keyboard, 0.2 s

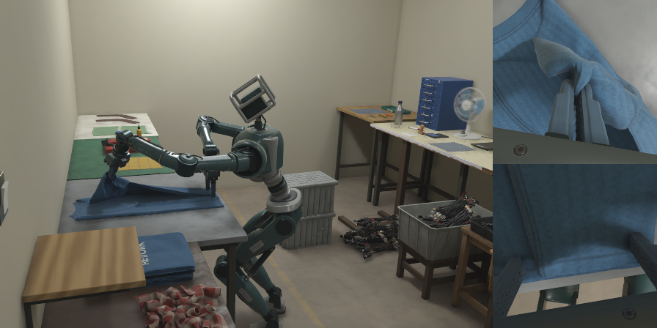R -161 821 2208, 0 100 -3, -30 2 95, 105. L -602 690 2046, -40 89 23, 53 1 85, 5. Base. Camera 1639, 1 29 96, 100 -2 0

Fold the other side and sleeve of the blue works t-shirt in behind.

R> x1 L> a12 r12 w19 i2 q1 j3 x3
